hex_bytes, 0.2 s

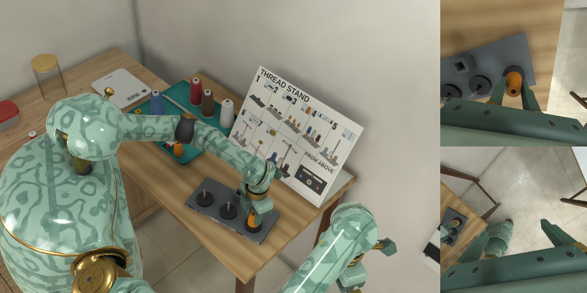R 238 911 460, 0 100 0, 29 0 -96, 110. L 106 1174 807, 0 100 0, 47 0 -88, 31. Base. Camera 1236, 0 73 68, 100 0 0

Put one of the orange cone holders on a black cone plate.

800800800800800800000807805845800800800CEA800800800
